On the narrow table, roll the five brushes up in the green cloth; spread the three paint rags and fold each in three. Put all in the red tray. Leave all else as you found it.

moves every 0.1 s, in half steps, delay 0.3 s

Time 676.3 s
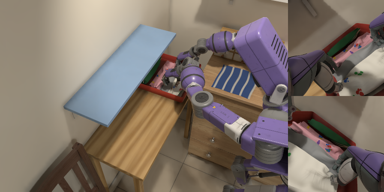C547 R549785574500600500411500545014t515532624i521561625m504562625r488562622e635708540 L529774529500600500585500447036t515478624i521427625m504427625r487428622e554719440

R496452497
R494470497
R497490499
hold
hold
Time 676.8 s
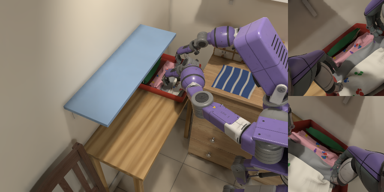C547 R548773574499600500411499545014t515532624i521561625m504562625r488562622e638704540 L529774529500600500585500447036t515478624i521427625m504427625r487428622e554719440

R468506492498500496500 L498482492501500502500t500503500i500498500m500498500r500497500
R439510483497500495500e427498487 L497464486503500505500
R429512479498500492500 L494460481505500504500t500504500i500496500m500496500r500496500
R437512484499500494500 L496462475505500504500i500498500m500498500
R455516488 L491468459503500505500t501506500i500494500m500495500r500495500
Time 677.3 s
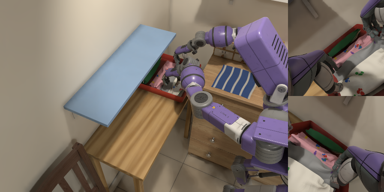C547 R545773573501600499411501545014t515532624i521561625m504561625r488562622e634704540 L529772528499600500585501447037t515479624i521427625m504427625r487427622e553719439

R467518490 L484474441503498505500t501503500i500498500m500498500r500498500e444488444
R476522493500500500500 L475478425502498504500t500507500i500494500m500493500r500494500
R478522494 L473480417502498504500t500502500i500498500m500498500r500498500
R487524498 L473480412502498504500t500506500i500493500m500494500r500493500
R496524500 L474482410500498504500t500502500i500498500m500498500r500498500e455494413
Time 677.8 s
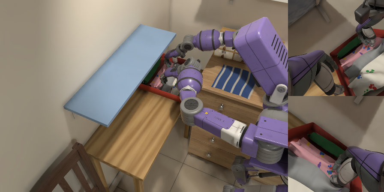C547 R530777569505600498411505545014t515532624i521561625m504561625r488562622e617707535 L526762516493600505585508448049t515485624i521421625m504421625r487421622e541716428

R498522501 L473484412500498504500t500507500i500494500m500493500r500493500e463486420
R498520501 L471484413502498504500t500502500i500499500m500498500r500498500
R496516502 L474490419502498504500t500507500i500494500m500494500r500494500
R497514504 L474492423501496502500t500502500i500498500m500498500r500498499
R496510502 L473492426501498502500t500507500i500493500m500493500r500493499e488494427
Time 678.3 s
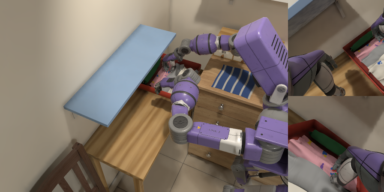C547 R527784568505600497411505545014t515532624i521561625m504561625r488562622e613711533 L518757492488599507585514449064t515493624i521414625m504413625r487413622e527714405

R497506499 L473494426499498503500t500502500i500497500m500498500r500498500e491490425
R499492498 L474494428500498504500t500507500i500493500m500493500r500493500e496494425
R499480498 L476494427502498504500t500503500i500497500m500497500r500497500e500494425
R499472498 L475494425501498502500t500507500i500494500m500494500r500494500
R495470491 L473492426501498502500t500503500i500497500m500497500r500497500
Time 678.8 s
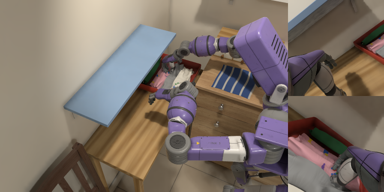C547 R526786569505600498411505545014t515532624i521561625m504561625r488562622e611713531 L510754471485599508586517452077t515499624i521407625m504407626r487407622e522713382

R487480473 L474494428502498504500t500505500i500495500m500495500r500495500
R481492453e495478498 L474494428502498504500
R478496443 L474494428501498502500t500504499i500497499m500495499r500496500
R480498447 L472494428501498502500m500497500
R488508470 L473496430502498504500t500504499i500496499m500496500r500496500e530488429
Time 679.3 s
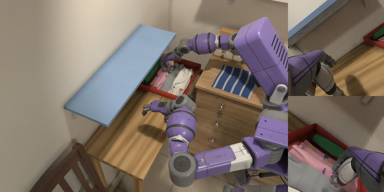C547 R524780564505600498411505545014t515532624i521561625m504561625r488562622e612709532 L503752451482598510586521454093t515507624i521398625m504400626r487399622e524712361

R495518491 L476498435502498504500
R498522501 L485498460
R496524502
R496520502
R496514502
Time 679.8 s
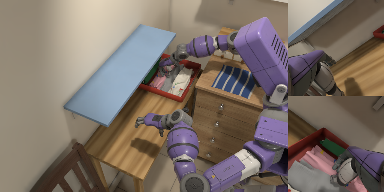C547 R521782556505600498411505545014t515532624i521561625m504561625r488562622e610707531 L496751432479597511586524456096t515512623i521396625m504394625r487393622e531710340

R496508502
R498506501
R498494501
R499480498
R498470496
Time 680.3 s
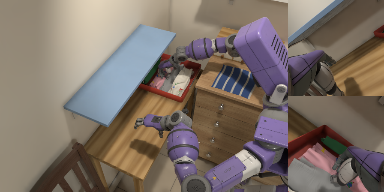C547 R520786556505600498411505545014t515532624i521561625m504561625r488562622e608710530 L496751431479597511586524456096t515513623i521396625m504394625r487393622e532710339

R497472490
R489480472
R479492450e486482492
R475496441e477484487
R477498444e477490487
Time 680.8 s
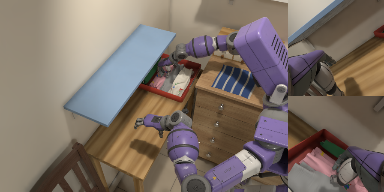C547 R519781555505600498411505545014t515532624i521561625m504561625r488562622e608708531 L496751432479597511586524456096t515513623i521396625m504394625r487393622e532710339

R487508468e486498492
R494518489
R498522501
R498522501
R498518501
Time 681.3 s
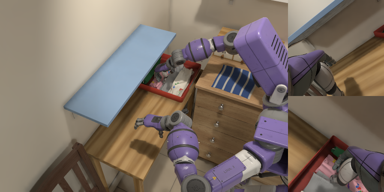C547 R514780542505600498411505545014t515532624i521561625m504561625r488562622e604705528 L496751431479597511586524456096t515513623i521396625m504394625r487393622e532710339

R496514502
R496510502
R498508501
R497496499
R498482496
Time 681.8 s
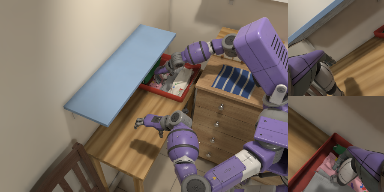C547 R513786543505600498411505545014t515532624i521561625m504561625r488562622e603708527 L496751432479597511586524456096t515513623i521396625m504394625r487393622e532710339

R498472496
R498470496
R498478496
hold
hold
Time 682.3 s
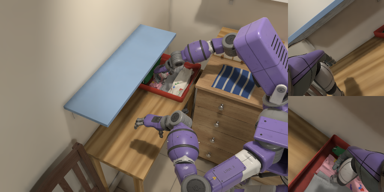C547 R513783542505600498411505545014t515532624i521561625m504561625r488562622e603707527 L496751432479597511586524456096t515513623i521396625m504394625r487393622e532710339

hold
R504484495502500504500t500497500i500503500m500503500r500503500
R508470489504500507500e522468511
R510462485503500510500t500495500i500505500m500505500r500505500
R513464482504500507500t500498500i500502500m500502500r500502500
R518464474504500507500t500493500i500506500m500506500r500506500
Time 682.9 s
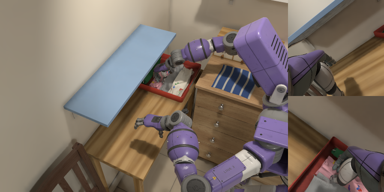C547 R513779541504600498411504545016t515532624i521562625m504562625r488563622e604705528 L496751432479597511586524456096t515513623i521396625m504394625r487393622e532710339

R520464466504500507500t500498500i500502500m500502500r500502500
R522466461503500505500t500493500i500507500m500507500r500506500
R524466455503500505500t500498500i500502500m500502500r500502500
R524466453502500508500t500493500i500507500m500507500r500507500
R524464453502500508500t500498500i500502500m500502500r500502500e524480507
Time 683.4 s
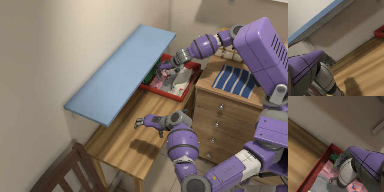C547 R517769535496600502411495545029t515525624i521569625m504569625r487570622e611697532 L496751432479597511586524455096t515513623i521396625m504394625r487393622e532710339

R523468454503500505500t500493500i500506500m500506500r500506500e515480503
R519470455503500505500t500498500i500501500m500501500r500501500e513484502
R515476460503500505500t500493500i500506500m500506500r500506500e507490501
R511482466502500504500t500498500i500502500m500502500r500502500e504490500
R510484467501500502500t500494500i500507500m500507500r500507500
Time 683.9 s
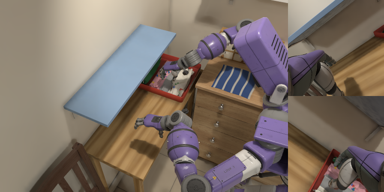C547 R522760524489599505412488545041t515519624i521575625m504575625r487575622e618692534 L496751432479597511586524455096t515513623i521396625m504394625r487393622e532710339

R507482467501500502500t500498500i500502500m500502500r500502500
R508484468502500504500t500494500i500506500m500506500r500506500
R508484468t501498500i500501500m500501500r500502500
R508486468502500504500t501493500i500506500m500506500r500507500
R508486468t500498500i500502500m500502500r500502500
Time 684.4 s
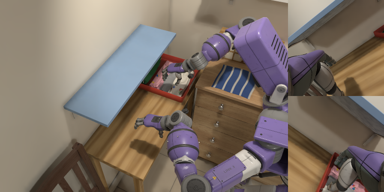C547 R526754514485599507412484545055t515512625i521582625m504582625r487582622e619689534 L496751432479597511586524456096t515513623i521396625m504394625r487393622e532710339

R508486468502500504500t500493500i500507500m500507500r500506500
R506486469t500497500i500503500m500503500r500502500
R505488472501500502500t500493500i500507500m500507500r500507500
R504488470502498504500t500497500i500503500m500503500r500503500e488486491
R503490471502500504500t500492500i500507500m500508500r500508500
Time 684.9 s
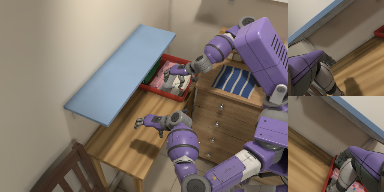C547 R528749504482598509413479545068t515506625i521588625m504588626r487589622e617688533 L496751432479597511586524456096t515513623i521396625m504394625r487393622e532710339

R504492473502500504500t500489499i500508500m500511500r500511500
R503494485t500489498i500508499m500511499r500511500
Ri500506499m500507500
Ri500504499m500503500
hold
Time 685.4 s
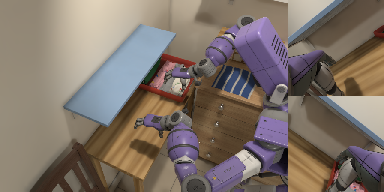C547 R529746496479597511414476544091t515494625i521599626m504600626r487600622e614685531 L496751431479597511586524456096t515513623i521396625m504394625r487393622e532710339

hold
hold
hold
hold
hold
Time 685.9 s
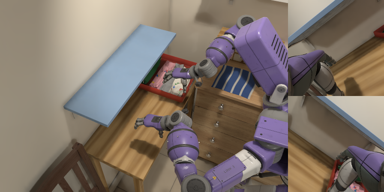C547 R529746496478597511414476544096t515487623i522606624m504607625r487607622e614685530 L496751432479597511586524456096t515513623i521396625m504394625r487393622e532710339

hold
hold
hold
hold
hold
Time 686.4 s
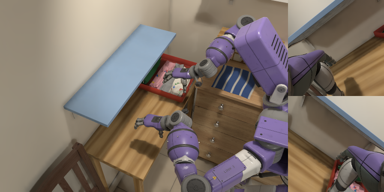C547 R529746496478597511414476544096t515487623i521606624m504607625r487607622e614685531 L496751432479597511586524456096t515513623i521396625m504394625r487393622e532710339

done
